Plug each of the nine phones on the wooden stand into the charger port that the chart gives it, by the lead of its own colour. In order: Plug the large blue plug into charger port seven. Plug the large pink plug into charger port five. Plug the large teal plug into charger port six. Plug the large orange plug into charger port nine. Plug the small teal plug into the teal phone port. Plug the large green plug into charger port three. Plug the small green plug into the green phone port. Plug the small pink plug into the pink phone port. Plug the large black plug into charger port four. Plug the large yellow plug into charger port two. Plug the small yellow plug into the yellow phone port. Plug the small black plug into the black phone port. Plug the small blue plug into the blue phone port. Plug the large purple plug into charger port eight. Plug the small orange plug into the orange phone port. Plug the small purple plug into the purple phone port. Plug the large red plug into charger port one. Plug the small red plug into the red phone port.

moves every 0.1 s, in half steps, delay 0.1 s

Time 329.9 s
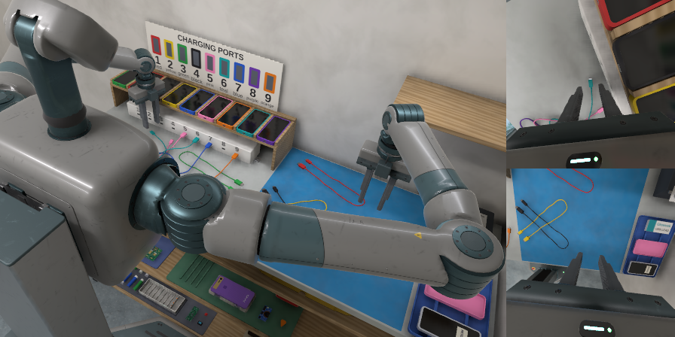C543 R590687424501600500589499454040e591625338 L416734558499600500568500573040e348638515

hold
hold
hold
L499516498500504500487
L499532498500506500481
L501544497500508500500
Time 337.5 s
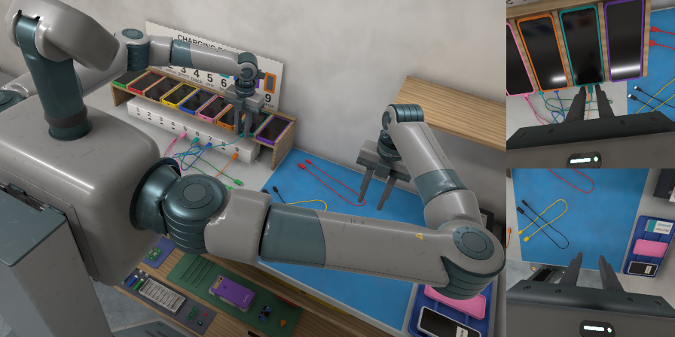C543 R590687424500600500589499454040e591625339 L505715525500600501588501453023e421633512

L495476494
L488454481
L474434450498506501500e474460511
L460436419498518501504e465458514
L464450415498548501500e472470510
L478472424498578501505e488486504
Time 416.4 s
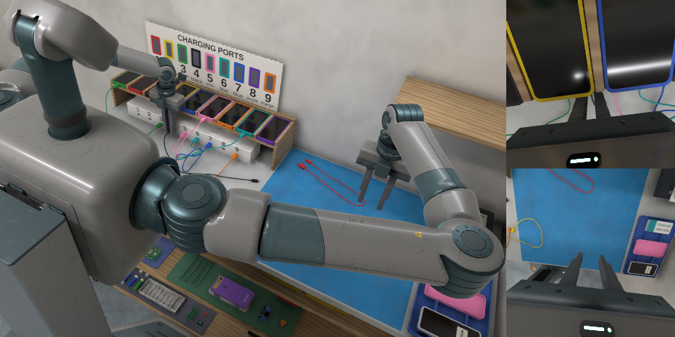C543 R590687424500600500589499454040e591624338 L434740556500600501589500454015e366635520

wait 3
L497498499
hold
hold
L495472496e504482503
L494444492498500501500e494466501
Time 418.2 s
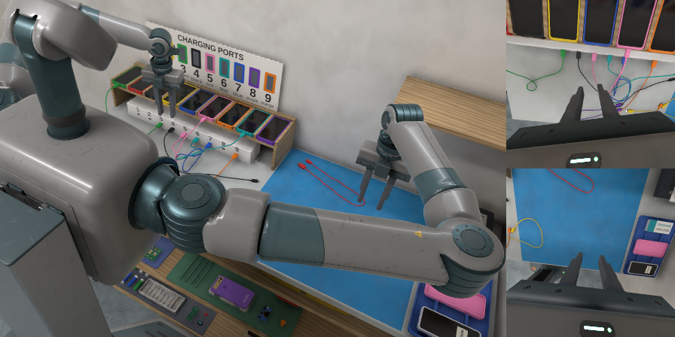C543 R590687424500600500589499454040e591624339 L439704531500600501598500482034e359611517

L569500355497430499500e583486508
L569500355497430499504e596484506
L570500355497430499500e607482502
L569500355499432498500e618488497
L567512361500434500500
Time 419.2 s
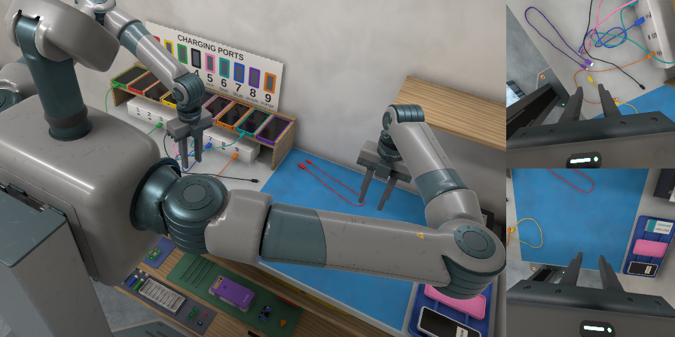C543 R590687424500600500589499454040e591624339 L466710476499600500574500567041e400611517

L501538488e505554506
L503538489499498498500e486616512
L501558493500496500500e472660510
L497584499e479650502
L495590503
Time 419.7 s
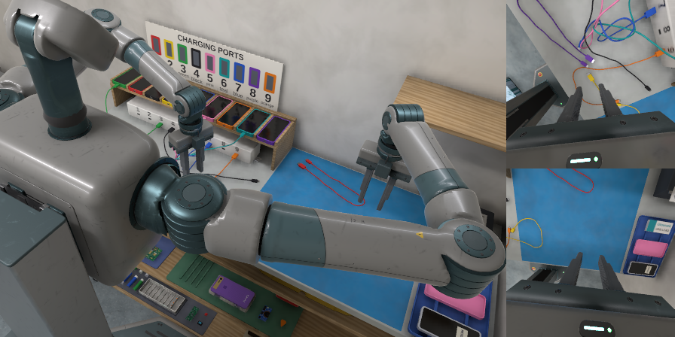C543 R590687424500600500589499454040e591624339 L467718474500600499573501569041e398627519

L496578500
L499550498
L498528496
hold
L497502499
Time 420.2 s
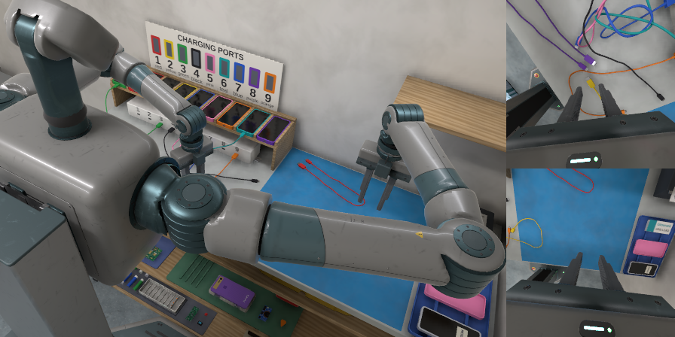C543 R590687424500600500589499454040e591624339 L467734475499600500572501569041e398643518

hold
hold
hold
L501516497499500498495
L503534496500500500492
L503548496
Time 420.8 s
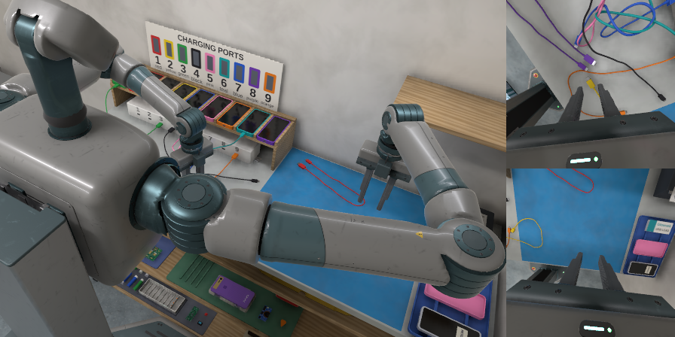C543 R590687424500600500589499454040e591624339 L467735474500600500572500569033e397644518

L501550497
L499542498e506524495
L497534499
L497518499
hold
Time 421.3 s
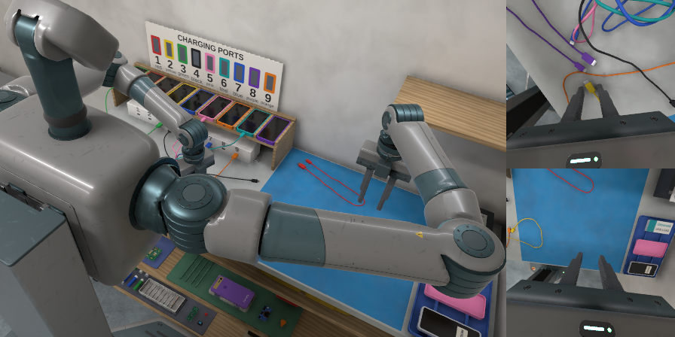C543 R590687424500600500589499454040e591624339 L468745474499600500572501569033e399651516

hold
hold
L497500499499500498467
hold
hold
hold
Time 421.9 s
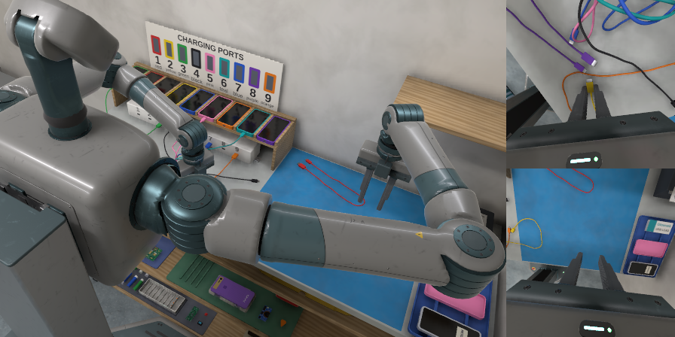C543 R590687424500600500589499454040e591624339 L468746474500600499572500569015e399651516

hold
hold
L497474499
L495444503500502500500
L486406516500510500500
L474380527500518500500e466412518
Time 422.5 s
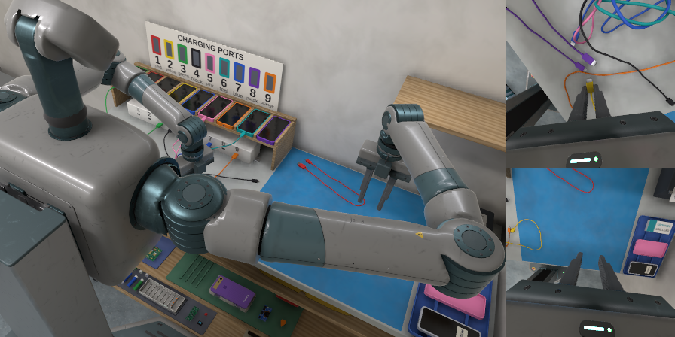C543 R590687424500600500589499454040e591624339 L467740475500600499572500569015e398649517

L464364539500524500500e453392518
L457360547500528500500
L446368560501534502500
L435384575501538502500
L420416592499544503500
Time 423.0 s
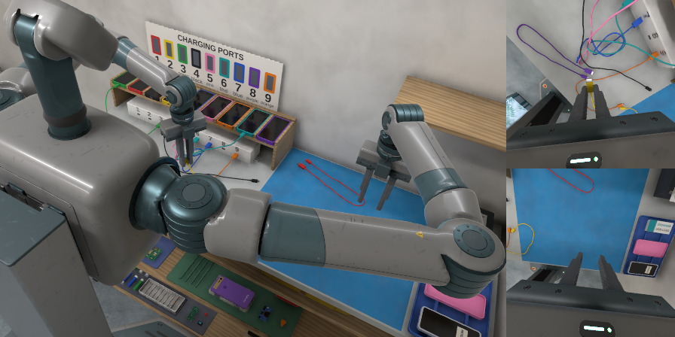C543 R590687424500600500589499454040e591624339 L459712485500600500585499553015e386628520

L407450607498548501500
L400476616500550500500
L398490619500552500500e379492480
L397496622503552501500
L397500622503552501500
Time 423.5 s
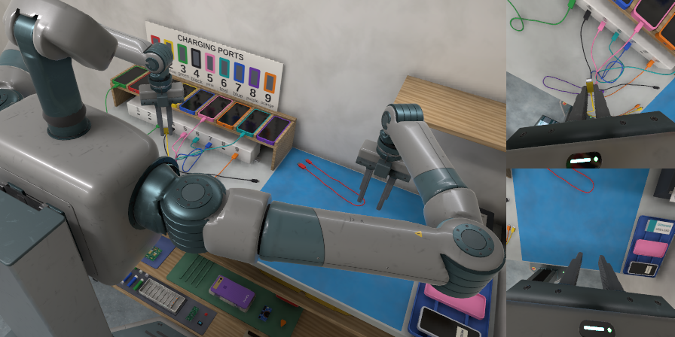C543 R590687424500600500589499454040e591624339 L440703509500600499598500519015e358621518

L396500620503552501500
L396500620501552502500
L396498620501552502500e435504475
L397500622503552501500e445502477
L401508622502550499500e462506484
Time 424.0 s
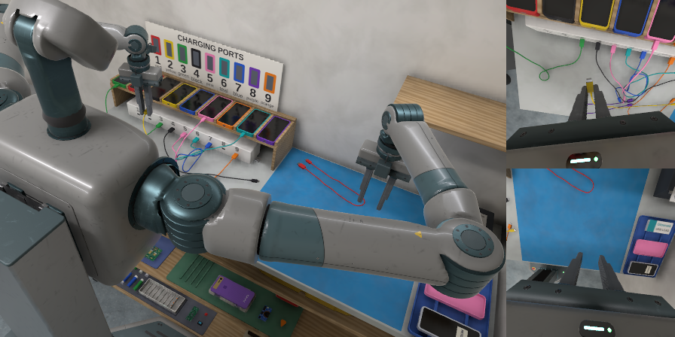C543 R590687424500600500589499454040e591624338 L418703535500600499598500480015e338622512

L409524615502546499500e477512490
L437556599503536501500
L465588579503524501500
L494610557
L510618545503506501500
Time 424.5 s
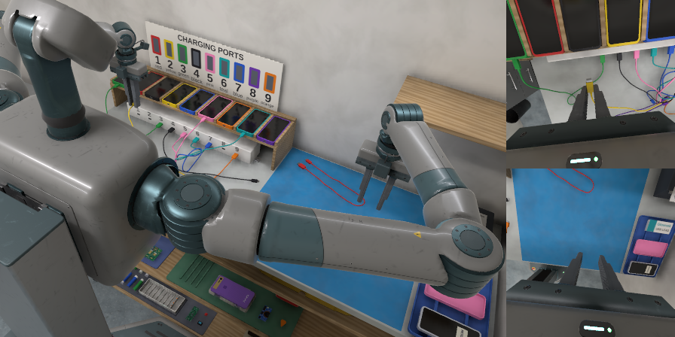C543 R590687424501600500589499454040e591624339 L403714557500600498589499454015e334626511

L517614532
L516604526e551550516
L514584518
L510564511
L505540506
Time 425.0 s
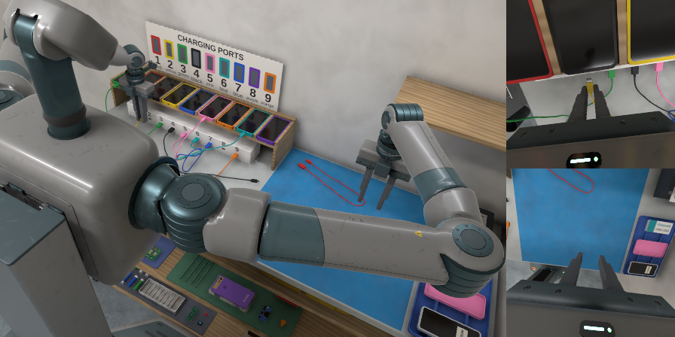C543 R590687424501600500589499454040e591624339 L406736564500600499588500453015e344637514

L504520503
hold
hold
hold
hold
hold
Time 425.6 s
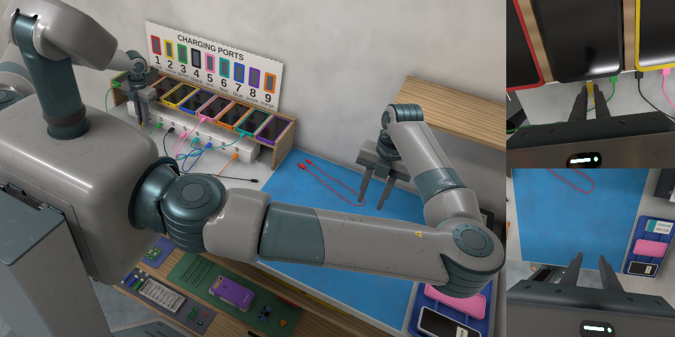C543 R590687424501600500589499454040e591624338 L407740565500600500588500453015e346640515

hold
L498498501
L498498505
L499498507
L501498506
L504498507
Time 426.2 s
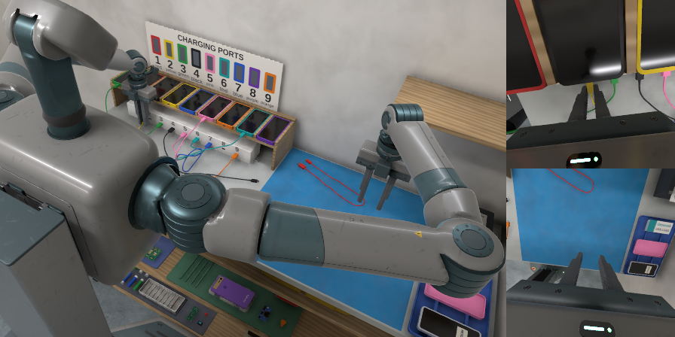C543 R590687424501600500589499454040e591624338 L407740566500600500588500453015e346640515

L504498507
L505498509
L506496511
L507496512
L507496514
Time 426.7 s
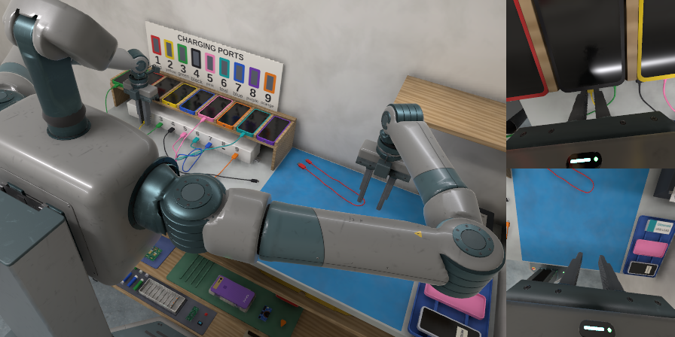C543 R590687424501600500589499454040e591624339 L407740567499600499588500453015e349640515

L508496516
L509496518
hold
L507498514505498497500
L502498504
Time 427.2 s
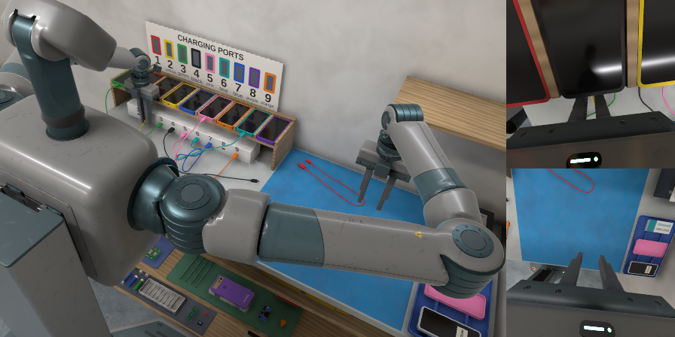C543 R590687424501600500589499454040e591624339 L408740569499600498588500453015e351641516

L499496498
L497496495
L496496493
hold
hold
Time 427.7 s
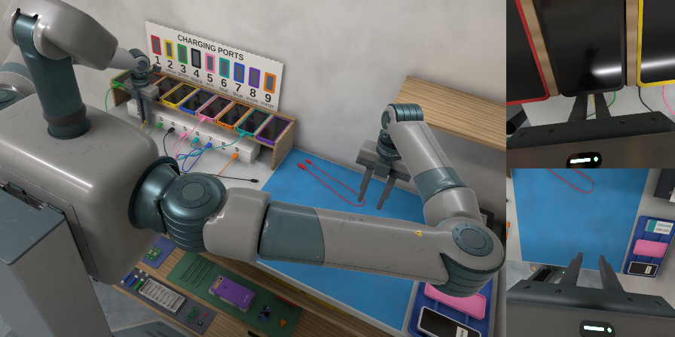C543 R590687424500600499589499454040e591624339 L408740569500600500589500454015e349641516

hold
L497496495500500500512
hold
hold
hold
hold
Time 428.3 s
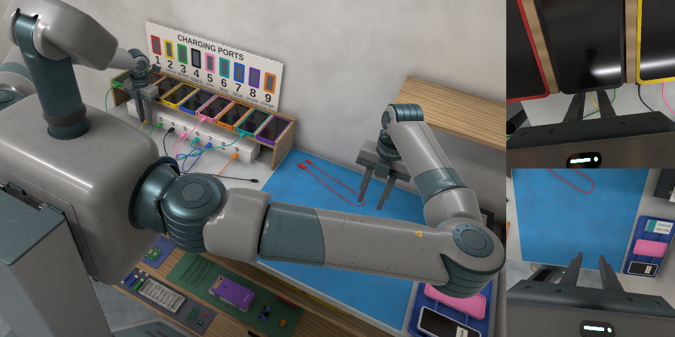C543 R590687424501600500589499454040e591624338 L408740568500600500589500454027e348640515

L499500498
hold
hold
hold
L497474495
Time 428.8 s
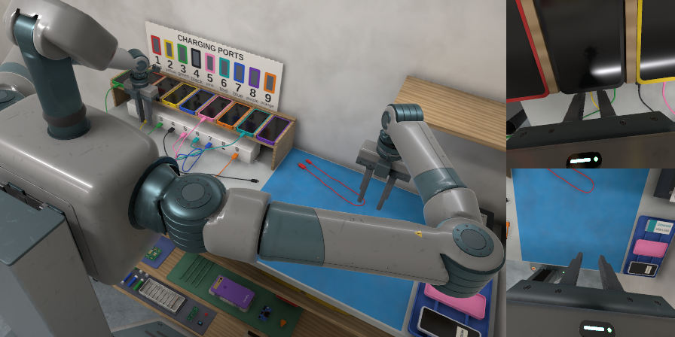C543 R590687424500600500589499454040e591624338 L408740568500600500589500454027e349640515

L496446493
L493406486e473450496
L488378477e465438494
L486358469498502501500e461428491
L494356458498506501500
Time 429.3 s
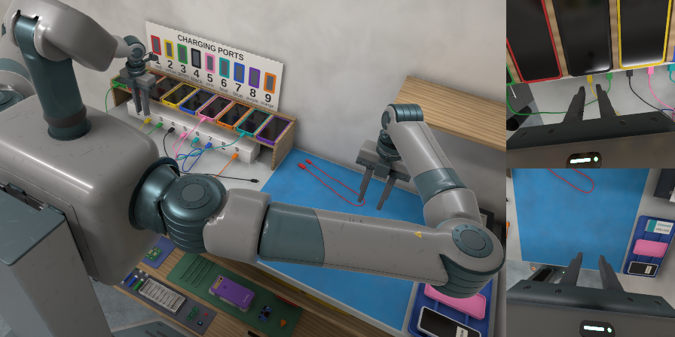C543 R590687424500600500589499454040e591624338 L407724566500600501589500454027e343633514

L521384437498520501500
L554420413498534501503
L583456395498546501500e528478510
L599480387498552501500e545488517
L606492383497554499500e559492521
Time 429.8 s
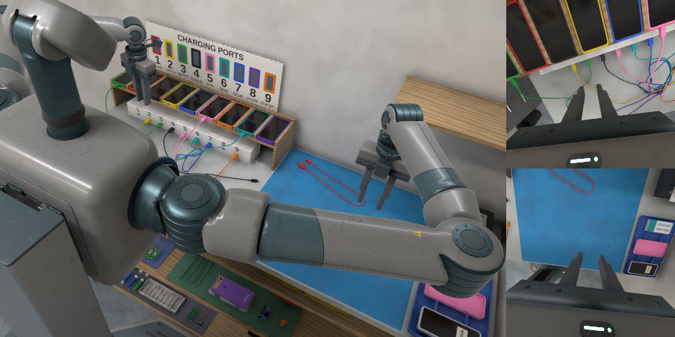C543 R590687424501600500589499454040e591624339 L416704550500600501577501436030e339623513

L605498382497554499504e566496522
L605500382499554498500e577496523
L603498383499554498500e586498522
L603498383497556499500e597498521
L603498383497556499503e610500519
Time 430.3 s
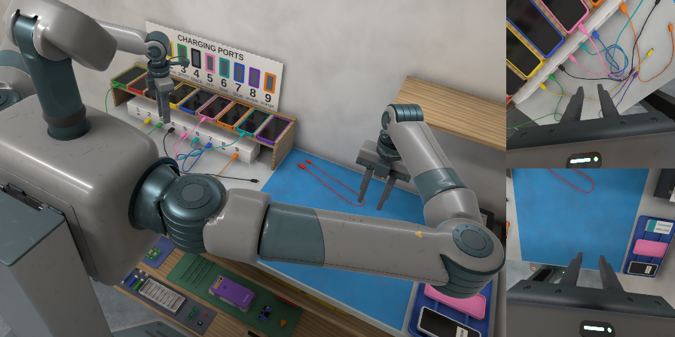C543 R590687424501600500589499454040e591624339 L441704522500600500542500409034e357621518

L605500382498554501500e615498516
L605498382499554498500
L603498383499554498500
L601500383499554498503
L597514388499552498500
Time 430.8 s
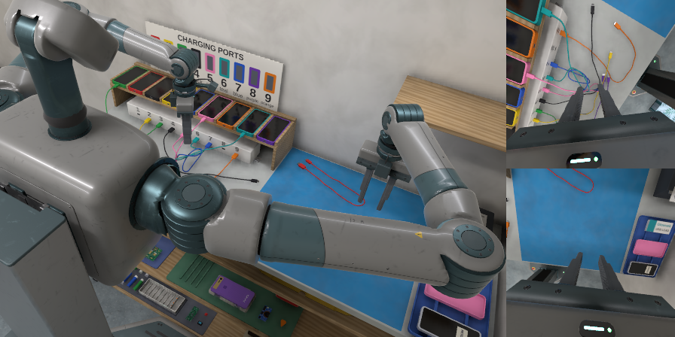C543 R590687424500600500589499454040e591624339 L462704500500600500506500400040e378621520

L587532400499548498500e628522485
L564564428499534498500
L538592455499520498500
L514612479
L503612492499504498500
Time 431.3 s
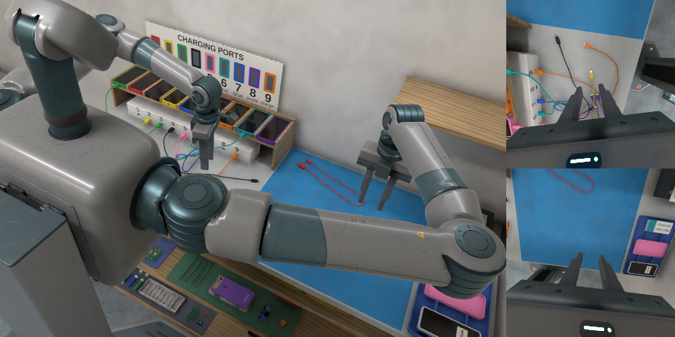C543 R591687424500600500589499454040e591624339 L478716483499600500478500402040e402627518

L496596497
L497572499
L498544496e507524496
L499522498e505512497
Le506500499
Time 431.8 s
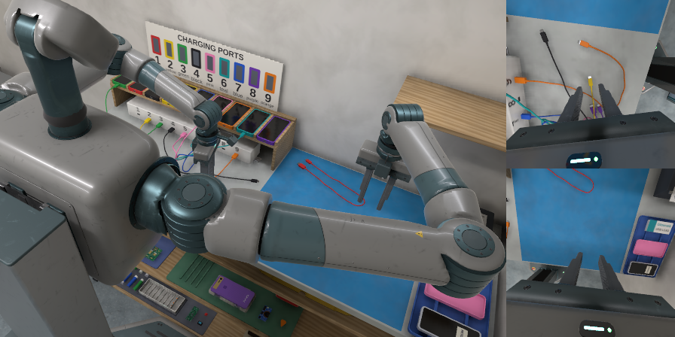C543 R590687424500600500589499454040e591624339 L478734482500600499477499403040e404640517

hold
hold
hold
hold
L496514497500500500489
L496530497500500500481
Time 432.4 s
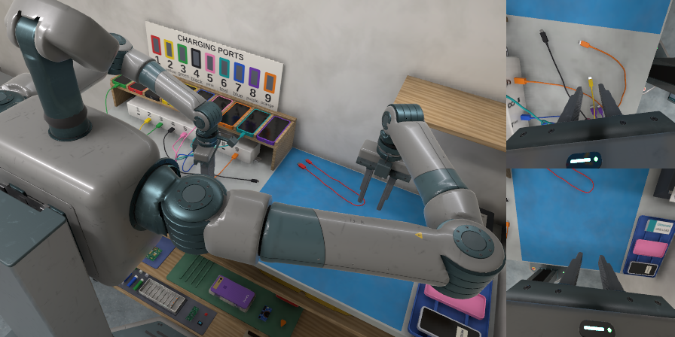C543 R590687424500600500589499454040e591624339 L478734482500600499477499403040e405640517

L495542496
L496544497
L496540497
L497532499
L497518499
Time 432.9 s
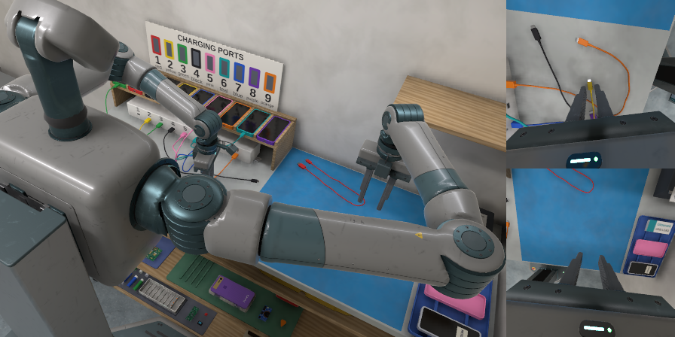C543 R590687424500600500589499454040e591624339 L478742482500600499477499403021e405645516

hold
hold
hold
L497498499500498500490
hold
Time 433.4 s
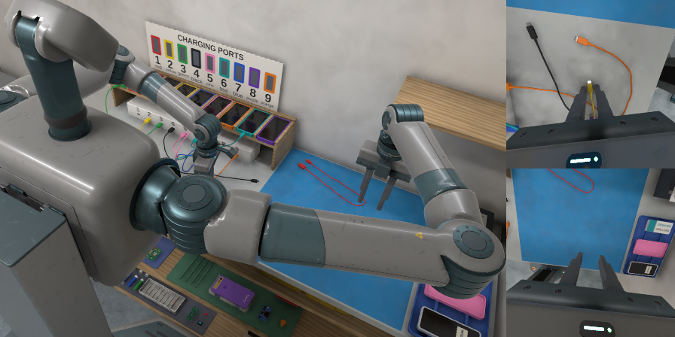C543 R590687424500600500589499454040e591624339 L478745482500600499477499403021e405647516

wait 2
L497500499
L497502499
L497506499
L497508499
hold
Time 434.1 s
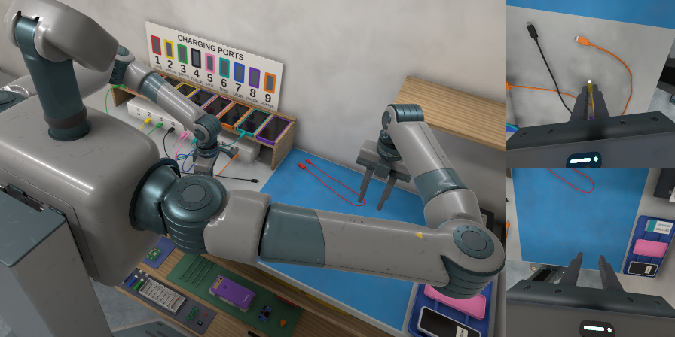C543 R590687424500600500589499454040e591624339 L478745482500600499478499402012e405647516

hold
L497502499500500500494
L497502499500500500494
L497502499500500500494
hold
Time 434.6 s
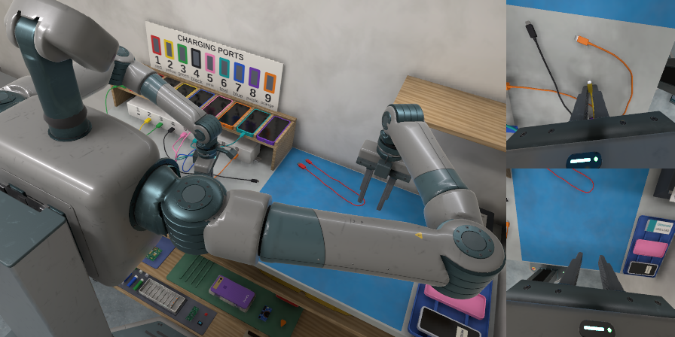C543 R590687424500600500589499454040e591624339 L478746482500600499478499402011e405648515

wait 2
L497478499
L494448501500498500500
L484408508502490499500
L473378512500482500500e466420518
L462360518500474500500
L454354524498470501500
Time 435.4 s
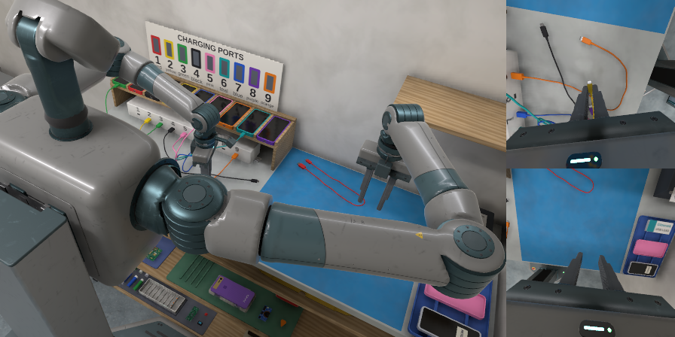C543 R590687424500600500589499454040e591624339 L475730484500600500485500401011e400635518

L436364533498462501500
L419380543498452501500
L394416556498442501500e378446505
L375450568499434503500e360464499
L363478574501432502500e350482491
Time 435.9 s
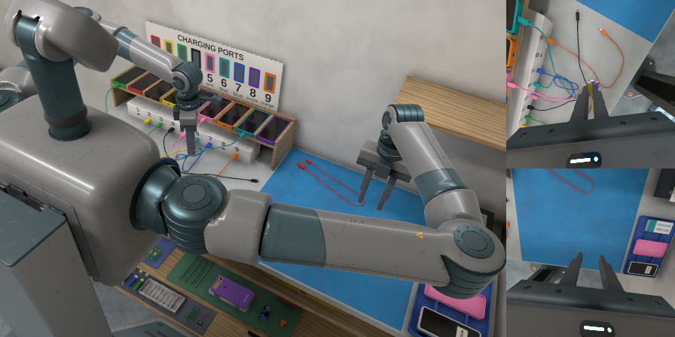C543 R590687424500600500589500454040e591624339 L462706491501600500514500401011e383623520

L359492576501430502500
L359498576500430500500
L362500577498430501500
L366500580498430501500
L375502588501432502500e382504456
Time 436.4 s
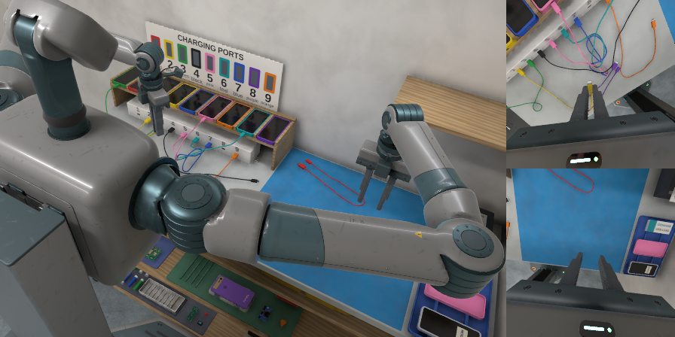C543 R590687424500600500589499454040e591624338 L433703508501600499561499421011e348621516

L408504605501442502500e428502470
L450508619501456502500e479500491
L498510625501474502500
L531512624
L552512620503496501500
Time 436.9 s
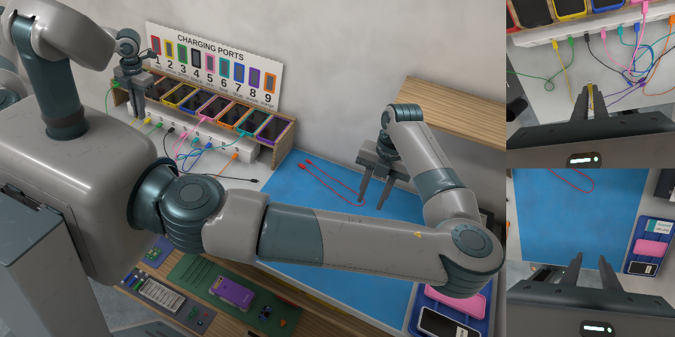C543 R590687424501600500589499454040e591624339 L416705531500600498587499451011e334622511

L559514612
L555524600e593514530
L547534586
L533544559
L523544535
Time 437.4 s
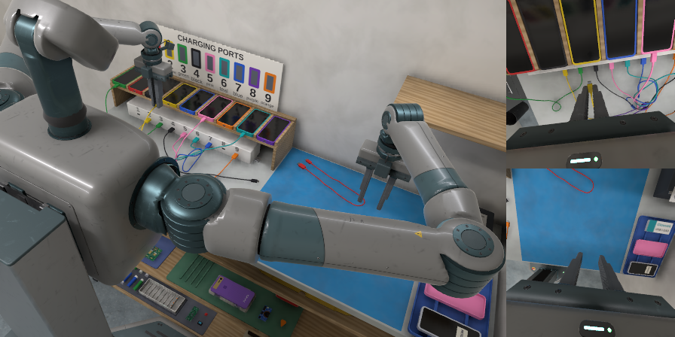C543 R590687424501600500589499454040e591624339 L426709555500600498588499453011e352625517

L512532514
L505516504
L500506500
hold
hold
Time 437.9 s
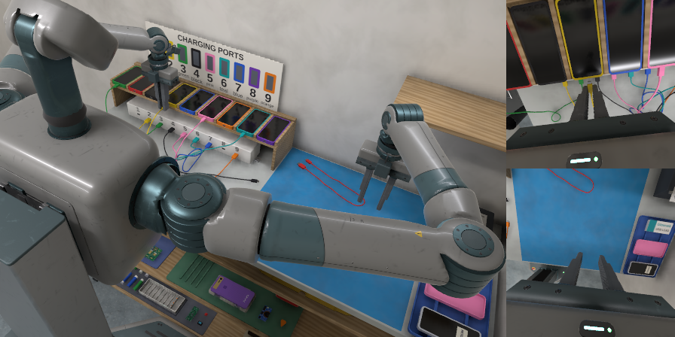C543 R590687424501600500589499454040e591624338 L429716559500600500588500453011e357629518

hold
hold
L500498500
L500498504502498499500
L501498506
L502498508
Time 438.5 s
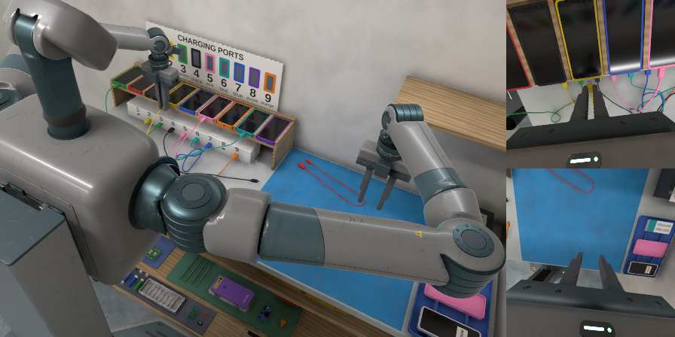C543 R590687424500600500589499454040e591624338 L430716560500600500588500453011e357629518

L502498508
L502498508
L504498507
L505498509
L507498512
